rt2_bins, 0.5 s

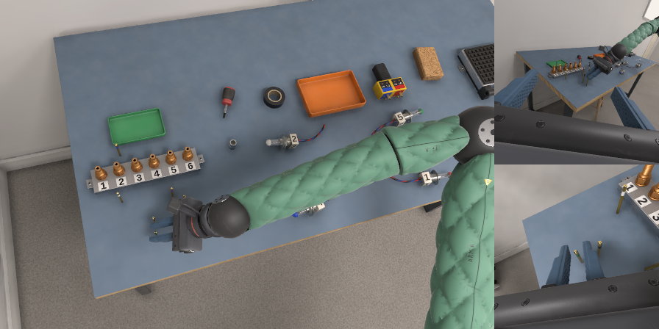R 733 -221 66, 58 48 -66, 64 -77 0, 20. L 755 177 245, 19 -98 -7, -98 -18 -5, 110. Camera 524 -105 998, 15 -38 -91, -79 -61 12

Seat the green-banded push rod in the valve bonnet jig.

0 129 129 126 128 128 128 255 128 129 128 128 128 128 0
